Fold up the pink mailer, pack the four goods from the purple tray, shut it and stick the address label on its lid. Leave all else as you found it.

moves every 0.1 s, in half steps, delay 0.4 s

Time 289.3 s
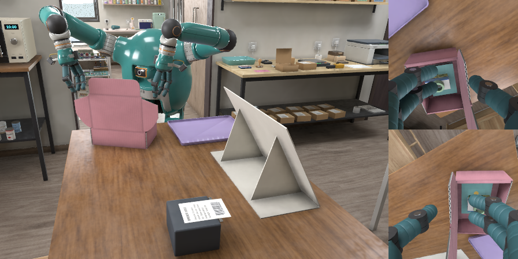C522 R387575537521597490515507599038t500472646i512527647m488527646e345514611 L468575527478598498471492404037t500528646i512473646m488473647e533533579

hold
R495522496t500505499i500495499m500496500 L493522497t500495500i500503500m500504500
R493544493500498500500t500506499m500495500 L490542495500502500500i500504500m500505500
R496552493500496500500i500495500 L488548496t500495500i500504500
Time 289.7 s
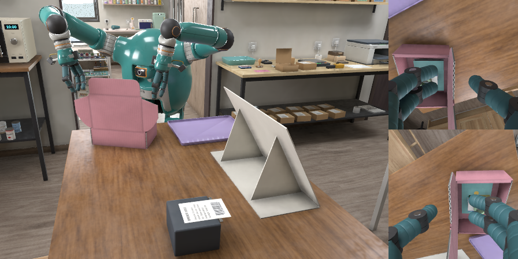C522 R387575537521597490515507599038t500472646i512527647m488527646e345514611 L467575524477597497484493402037t500528646i512473646m488473647e531532579

R500548496i500498500m500498500 L490546499t500499500i500500501m500501500
R503546498t500510497i500493498m500493498e501510494 L491544501t500494498i500503499m500504499
R507544500t500503500i500498500m500498500 L494540501t500499500i500502500m500501500
R506526499t500508498i500494499m500494499 L497524502t500496499i500503499m500503499
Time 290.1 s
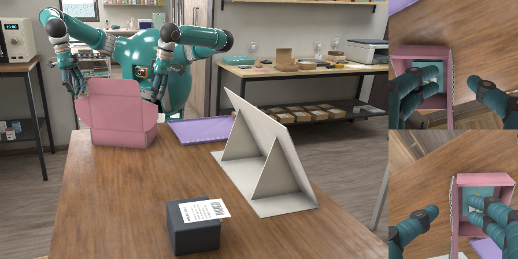C522 R386578536521597490515507599035t500474646i512525647m488525646e344516610 L466578523477597497484493401034t500526646i512474646m488475647e530534578

Rt500496502i500502501m500502501 L498508501t500502501i500501501m500500501
hold
L500500500
Rt500503501i500497501m500497501 Lt500496500i500504500m500504500
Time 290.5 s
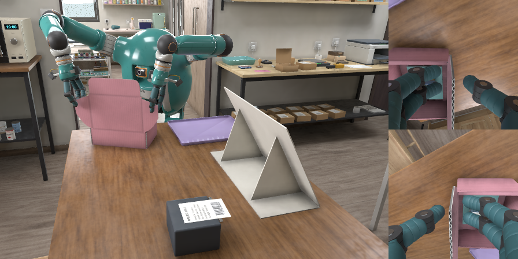C522 R387589535521597490513507599022t500481644i512519646m488520646e344519608 L464588523477597497484493402026t500521645i512477646m488479646e530538577

Rt500505500m500496500 Lt500495500i500506500m500506500
Rt500506500i500495500m500495500 Lt500495500
Rt500506500i500494500m500494500 Lt500495500i500506500m500506500
Rt500505500i500494500m500495500 Lt500495500i500506500m500506500
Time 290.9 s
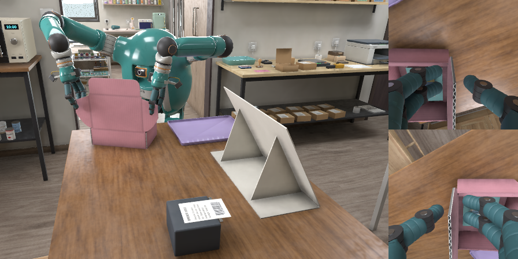C522 R387591535521597490514507599024t500479645i512520646m488520646e344519608 L463590523477597497484493402026t500522646i512479647m488479647e530538577

Rt500506500i500495500m500495500 Lt500495500i500506500m500506500
Rt500506500i500494500m500495500 Lt500495500i500506500m500506500
Rt500506500i500494500m500495500 Lt500495500i500506500m500506500
Rt500505500i500494500m500495500 Lt500495500i500506500m500506500
